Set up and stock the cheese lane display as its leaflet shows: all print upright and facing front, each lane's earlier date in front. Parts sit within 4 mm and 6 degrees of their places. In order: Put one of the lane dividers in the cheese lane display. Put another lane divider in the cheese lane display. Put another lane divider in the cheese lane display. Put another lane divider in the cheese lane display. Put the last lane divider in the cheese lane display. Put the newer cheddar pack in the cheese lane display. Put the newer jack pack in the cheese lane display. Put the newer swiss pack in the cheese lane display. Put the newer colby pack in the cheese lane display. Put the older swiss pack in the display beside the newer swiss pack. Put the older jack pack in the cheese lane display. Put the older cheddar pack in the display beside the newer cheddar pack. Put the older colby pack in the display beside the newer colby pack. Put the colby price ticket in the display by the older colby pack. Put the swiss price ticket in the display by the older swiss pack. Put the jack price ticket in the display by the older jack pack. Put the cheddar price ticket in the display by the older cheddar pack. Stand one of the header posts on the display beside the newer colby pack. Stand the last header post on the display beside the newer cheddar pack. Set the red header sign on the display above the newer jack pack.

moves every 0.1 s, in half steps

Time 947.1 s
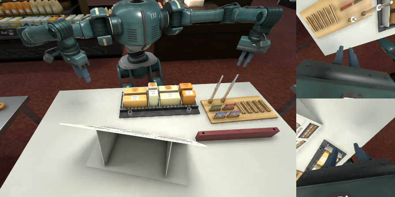C547 R420597372501600500416501554049e359562412 L616597394500600500410500544016e616559467

R403474475499456502500 L500526446500420500500
R431494481499468502500 L497528447498422499500
R460512488499480502500 L495528446499422498500
R483514493 L495530446499420498500
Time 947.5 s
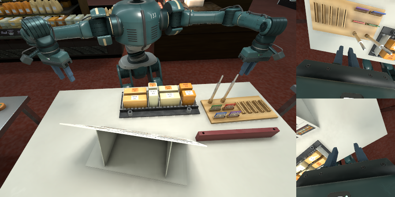C547 R405595369501600500405501532049e356565420 L616603382500600500401500488016e614559456

L492532443498420499500
L490536445498420499500
L489536446498420499500e478504447
L487538446499420498500
